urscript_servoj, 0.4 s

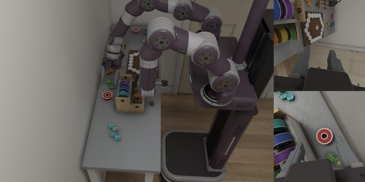R joints -3 65 -3 89 -119 -33 58, 555 -52 120, 14 49 -86, 95 -31 -2, 68. L joints 1 37 19 122 -85 -61 74, 373 1 228, 10 -87 -48, -24 -49 83, 40. Torso joints 799. Base. Camera 350 891 1106, 4 -66 -75, -100 -6 0
servoj([-0.0598, 1.1358, -0.0569, 1.5575, -2.0761, -0.5802, 1.0101]) # right
rq_move(72) # right
servoj([0.0212, 0.6528, 0.3338, 2.1357, -1.4842, -1.0635, 1.2862]) # left
rq_move(147) # left
set_torso([0.799])
set_base([0.000, 0.000, 0.0000])

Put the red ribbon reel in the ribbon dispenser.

servoj([-0.0213, 1.3426, -0.1022, 1.2979, -2.2860, -0.7517, 0.9753]) # right
servoj([0.0219, 0.6528, 0.3341, 2.1361, -1.4853, -1.0641, 1.2854]) # left
set_base([0.000, 0.000, -0.0003])
